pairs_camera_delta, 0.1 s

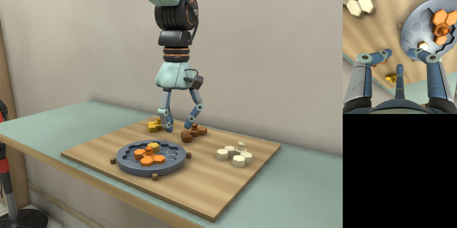R 10 22 685, -1 96 29, -100 -1 3, 40, tips 0 -28 146, 24 14 147, -24 14 146. Camera 303, -1 -95 -30

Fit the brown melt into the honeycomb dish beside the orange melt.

position x=+27 y=-12 z=+40 rotation rx=+0.3 ry=+13.3 rz=+3.6 grip=-1 thumb thumb_x=+0 thumb_y=+0 thumb_z=+0 index index_x=+0 index_y=+0 index_z=+0 middle middle_x=+0 middle_y=+0 middle_z=+0
